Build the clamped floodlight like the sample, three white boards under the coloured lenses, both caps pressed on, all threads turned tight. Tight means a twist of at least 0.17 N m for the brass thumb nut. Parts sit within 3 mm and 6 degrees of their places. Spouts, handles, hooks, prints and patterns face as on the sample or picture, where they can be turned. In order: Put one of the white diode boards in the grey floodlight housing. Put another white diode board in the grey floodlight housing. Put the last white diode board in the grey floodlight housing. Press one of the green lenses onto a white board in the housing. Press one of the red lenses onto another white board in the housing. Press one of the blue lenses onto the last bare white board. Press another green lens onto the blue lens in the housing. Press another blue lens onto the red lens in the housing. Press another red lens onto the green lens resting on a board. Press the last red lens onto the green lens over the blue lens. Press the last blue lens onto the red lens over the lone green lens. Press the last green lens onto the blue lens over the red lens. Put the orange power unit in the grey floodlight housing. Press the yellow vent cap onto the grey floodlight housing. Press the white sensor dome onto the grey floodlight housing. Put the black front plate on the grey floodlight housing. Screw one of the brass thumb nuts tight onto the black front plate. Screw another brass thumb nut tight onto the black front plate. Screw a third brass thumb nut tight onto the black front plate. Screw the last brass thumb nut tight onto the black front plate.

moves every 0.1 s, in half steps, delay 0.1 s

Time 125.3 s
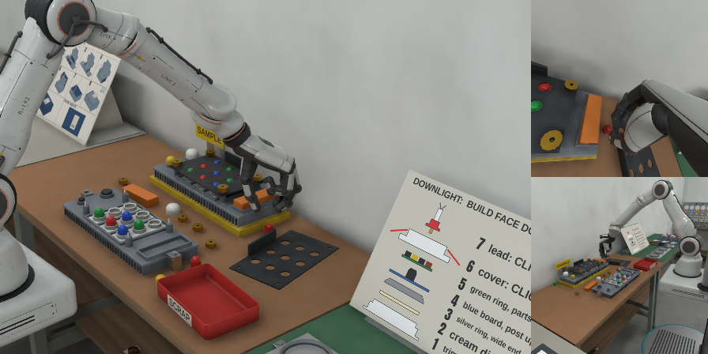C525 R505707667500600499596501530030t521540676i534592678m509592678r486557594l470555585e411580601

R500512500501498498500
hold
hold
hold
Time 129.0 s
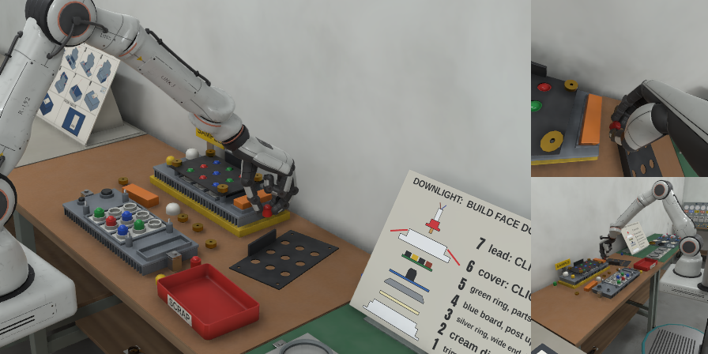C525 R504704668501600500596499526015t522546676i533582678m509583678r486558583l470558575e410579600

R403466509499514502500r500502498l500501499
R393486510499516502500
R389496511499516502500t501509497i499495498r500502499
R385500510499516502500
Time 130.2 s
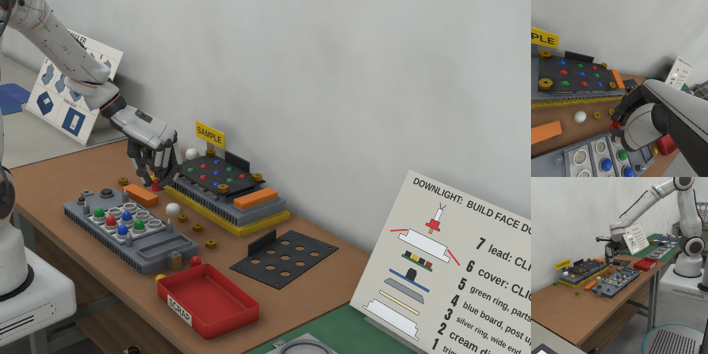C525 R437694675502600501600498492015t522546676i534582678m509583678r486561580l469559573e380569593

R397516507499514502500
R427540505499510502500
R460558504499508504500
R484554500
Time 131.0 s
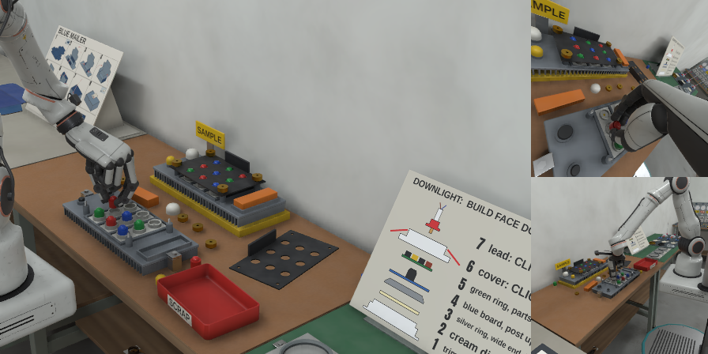C525 R414707677501600500598499480015t522546676i534582678m509583678r486561580l469559573e375573604

R500498498
hold
hold
R500502498
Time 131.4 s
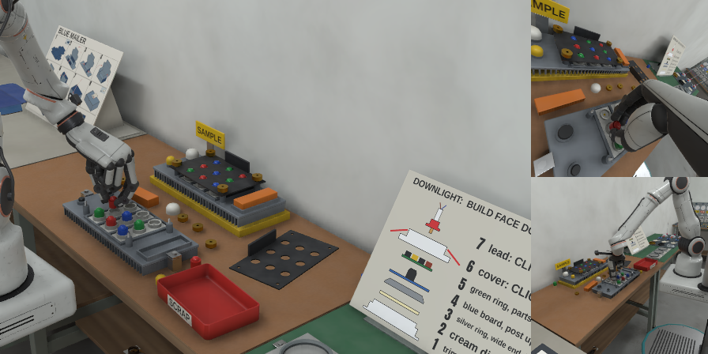C525 R413707677500600500598500480015t522546676i534582678m509583678r486561580l469559573e375573604

R500504498
R501506496
R501506496
R501508498
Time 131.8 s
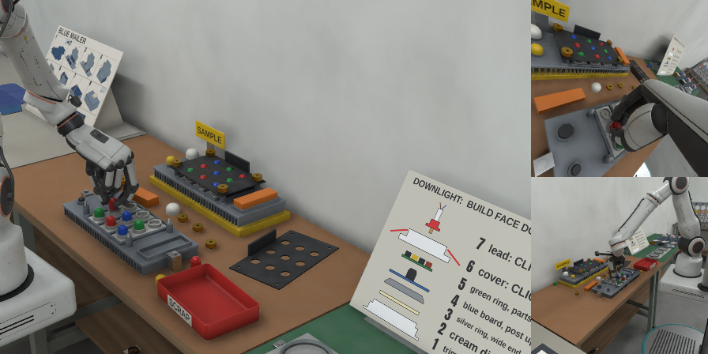C525 R413708677500600500598500479015t522546676i534582678m509583678r486561580l469559573e375573604

R500508500
R501508498
R501506498
R500508498
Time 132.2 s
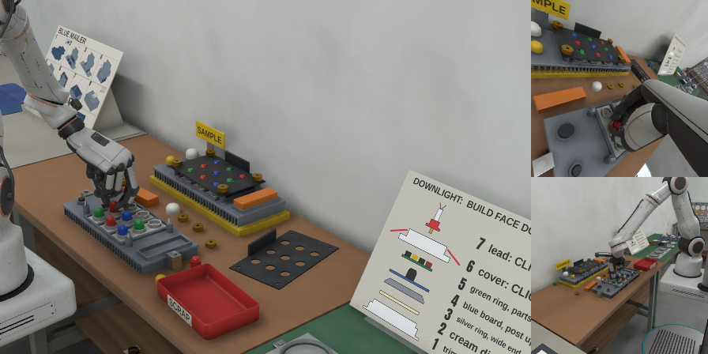C525 R414710677500600500598500480014t522546676i534582678m509583678r486561580l469559573e375573606

R500506498
R500504498
hold
R500504498
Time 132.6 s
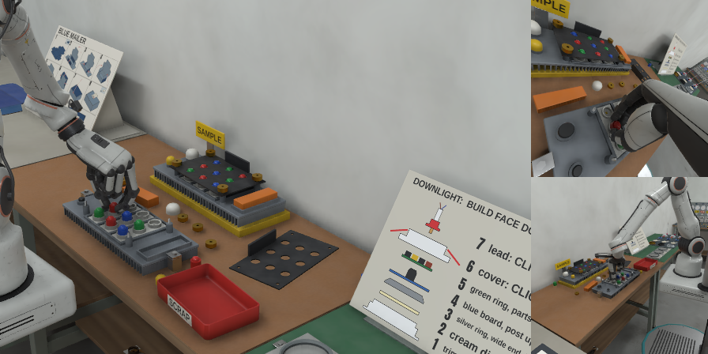C525 R414711677501600500598499479014t522546676i534582678m509582678r486561580l469559573e375574606

hold
Rt501507498i499497499m499496499
R500502498t500503500i500499500m500499500
Rt500499500i500501500m500501500
Rt500499500i500501500
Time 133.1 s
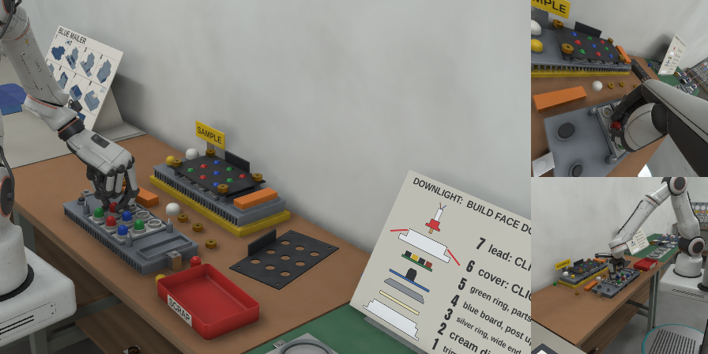C525 R414711677501600500598499480015t522546676i534582678m509582678r486561580l469559573e375574607

R500500498t500498500i500502500m500502500
R500492498t500498500i500503500m500503501
R501478496t500497500i500504500m500505501
R506456490500494500500t500498500i500505500m500506500r500499502l500499502
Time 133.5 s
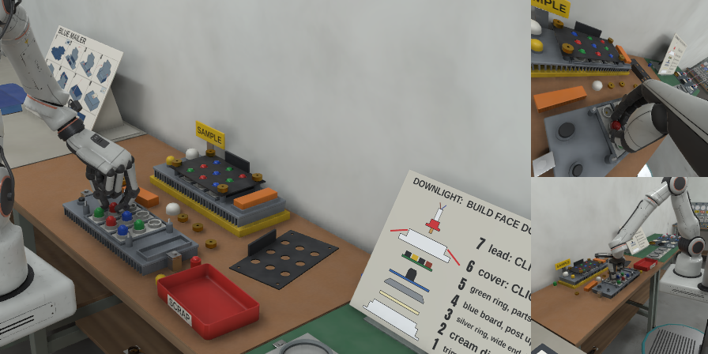C525 R413710677501600500598499480020t522543676i534584678m509584678r486561580l469559573e375574606

R514438482500486500500t500499500l501497504
R534442461500476500500t500499500i500505500m500505500r500497508l502496506
R553456440500468500500r500498505l501498507
R561474428500464500500r500499504
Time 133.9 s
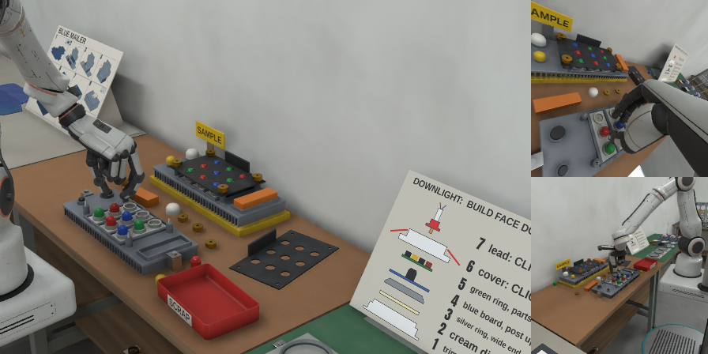C525 R417699673501600500600499490027t522541676i534590678m509591678r486559583l469556576e376569593

R564488425500464500500r500500503l500500503
R564506425500466500500l501500503
R566518434501468498500r500500503
R569512477501474498500r500500503l501500503
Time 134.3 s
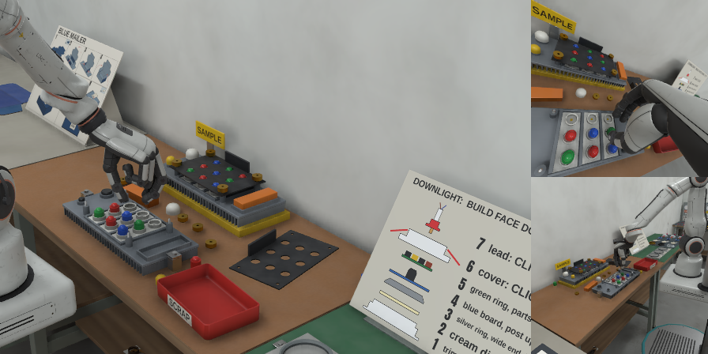C525 R431697657499600500598501518030t521541676i534592678m509593678r486558589l469556582e375566573

R572498524500484498500r500500503
R581492552499488496500r500500503l500500501
R586494559500490498500r500499502
R592494556501488498500
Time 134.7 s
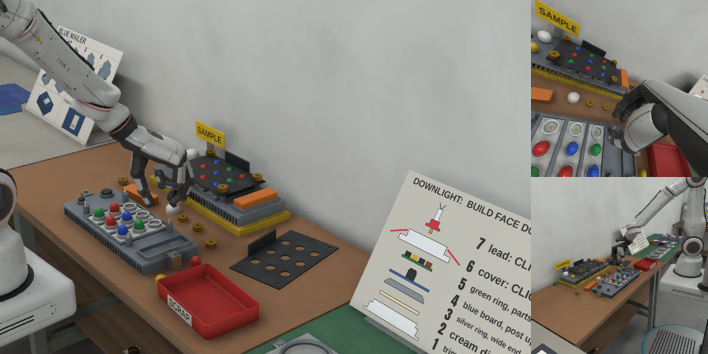C525 R446698659499600500594501533030t521541676i534592678m509593678r486558592l470555585e378566577

R596496549501484498500
R584498525501482498500
R575500504501478498500
R561500489503480497500
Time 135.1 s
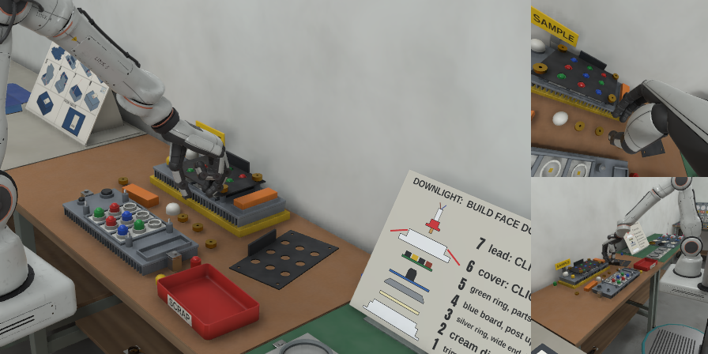C525 R466698669499600499590501544030t521541676i534592678m509593678r486557594l470556585e389569588

R537500476503484497500
R513500468501488498500
R504500464502490500500
R503502462502492500500
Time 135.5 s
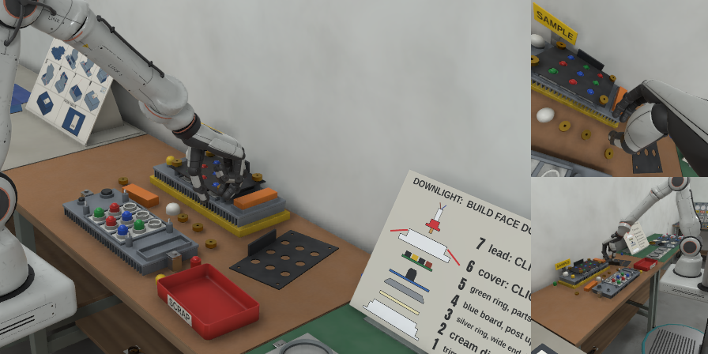C525 R474698665500600499583500556030t521541676i534592678m509593678r486557593l470556585e392569587

R504502464500492500500
R500504465500492500500
R497504462500492500500
R491504461500492500500
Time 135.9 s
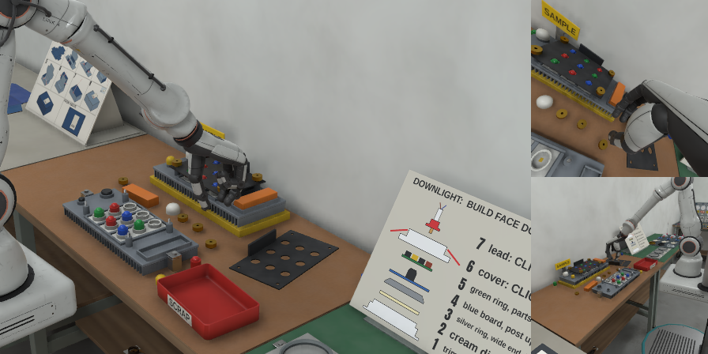C525 R475699657500600500579500561030t521541676i534592678m509593678r486557593l470556585e391568583

R489504462500494500500
R491504463500494500500
R491506461500494500500
R488508458500494500500
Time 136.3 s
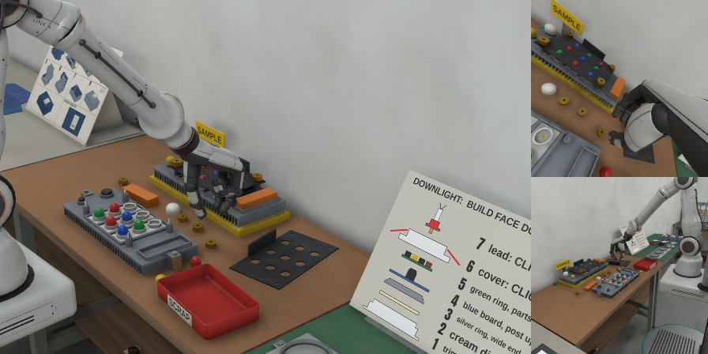C525 R473700649501600500576500565030t521541676i534592678m509593678r486557593l470556585e388567580

R485510454500492500500
R482512451500492500500
R482512453500494500500
R481518449498492500500
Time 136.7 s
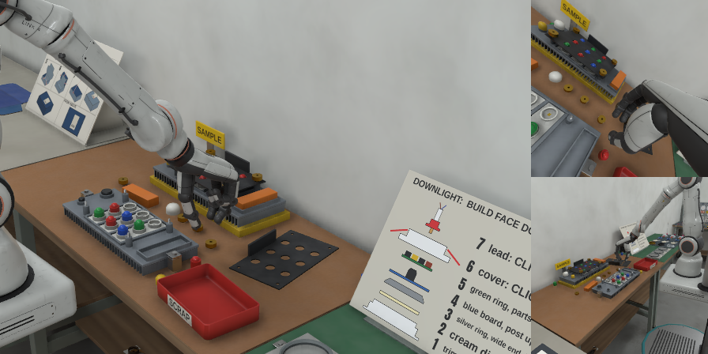C525 R469702640501600500573499569030t521541676i534592678m509593678r486557593l470556585e385566576

R478526446498490500500
R481530455500490500500
R490528476500492500500
R496522491
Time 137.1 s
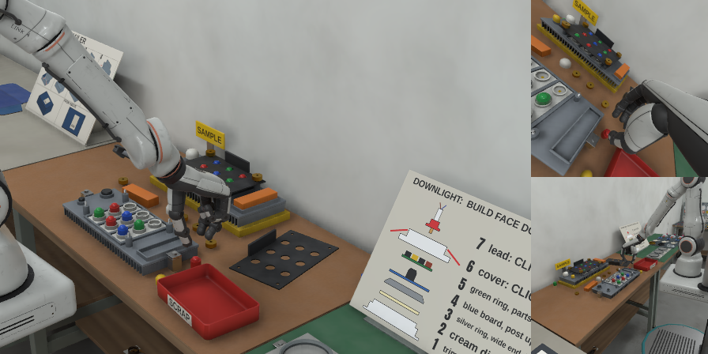C525 R465707629501600501568499573030t521540676i534592678m509593678r486557593l470556585e384566573

hold
hold
hold
R500510500
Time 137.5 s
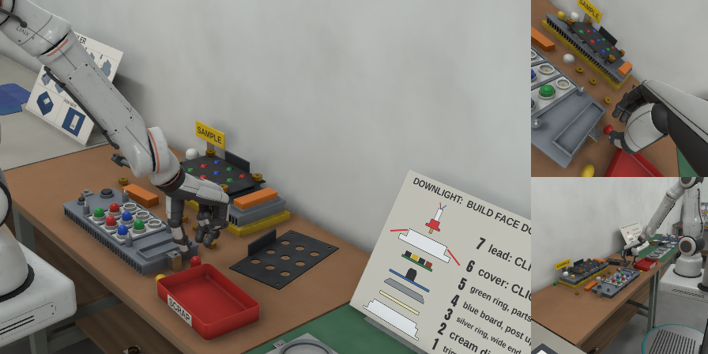C525 R465710628501600500567499574030t521540676i534592678m509593678r486557593l470556585e386566574

R500524498
R500532498
R500532498500500500500
R500526500
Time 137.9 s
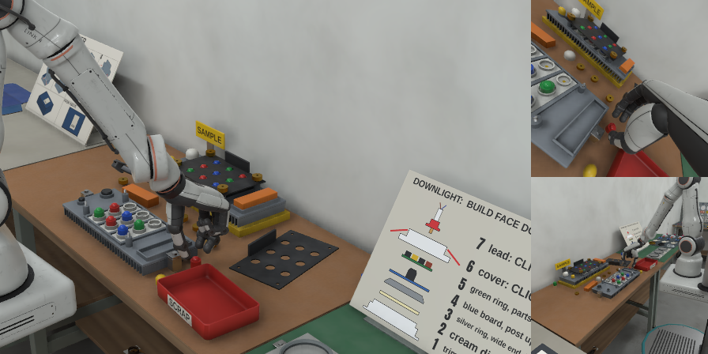C525 R465714628501600500567500575030t521540676i534592678m509593678r486557593l470556585e390567576

R500520500t500502500i500498500m500497500
R500512498t500505500i500495500m500495500
R500506498m500495500
Rt500504500i500495500m500495500
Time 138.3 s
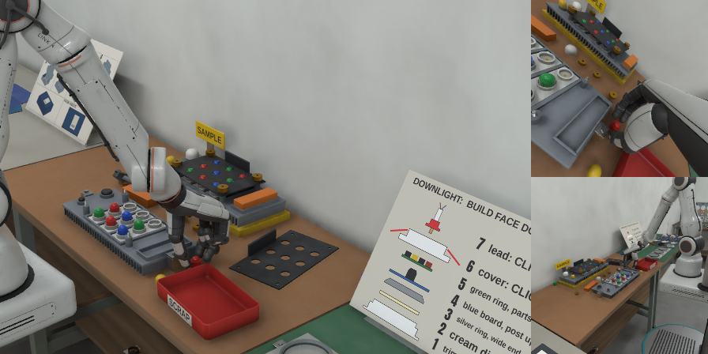C525 R465719628500600500567500575026t522542676i534590678m509590678r486557593l470556585e395569578

R498500500t500504500i500495500m500495500
Ri500495500m500495500
Rt500501500i499495500m500498500
Rt500502499i499499499m500499499
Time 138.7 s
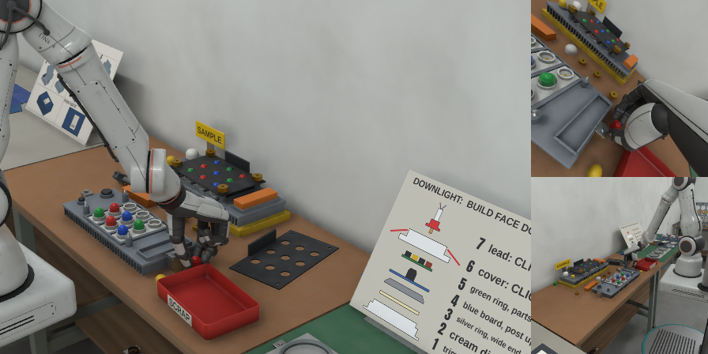C525 R465719628501600500567500575017t522546677i534584678m509585678r486557593l470556585e395569578

Rt500506498i499499499m500497498r500500498l501500498
Rt501510497i499498498m500496498r500500496l501500496
Rt500507498i500497499m500497499r500500496
Rr500500496l501501496
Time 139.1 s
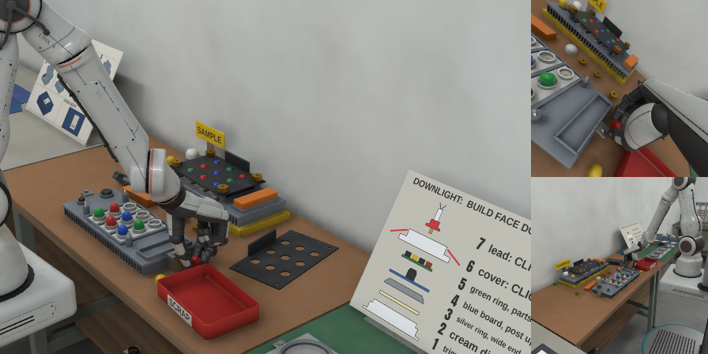C525 R464719628501600500567500575015t522547676i534584678m509584678r486557592l470556583e395569578

Rr500500496l501501496
Rm499496498r500500496
R500490498r500501496l500501497
R500478500t500507498i499497499r499501496l500501497
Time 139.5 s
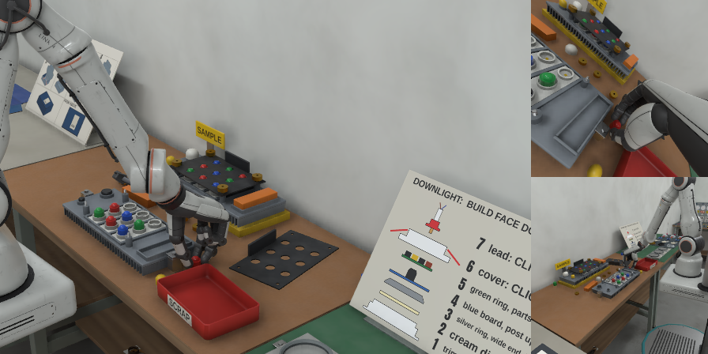C525 R464719628501600500567500575015t522547676i534584678m509585678r486557586l470557578e395569578

R499464502500494500500m500496499r499501496l500501497
R496456507500488500500r499501497l500501497
R491450513500484500500t501508498i499496499r500501497
R478446526500478502500t501509498m500495498r500502498l500501498
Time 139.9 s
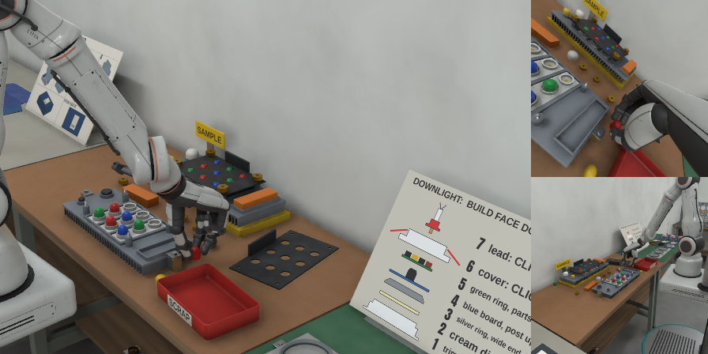C525 R464713629501600500563499577015t521548676i534584678m509584678r486558582l470558574e389567576

R465444542500470502500
R456454554500466502500r499502499l500501499
R449466562500466502500r499502499
R446480567500466502500
